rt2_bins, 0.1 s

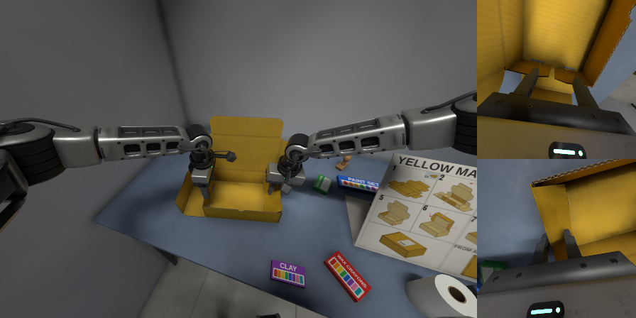R 431 -161 64, 2 12 -99, 16 98 12, 29. L 458 74 83, 0 -1 -100, -99 15 -1, 67. Base. Head -4 45. Camera 120 -6 544, 71 -5 -70, -7 -100 0

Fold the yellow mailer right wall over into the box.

0 128 127 126 121 126 128 200 128 128 128 128 128 128 99 128 128 128 128 128
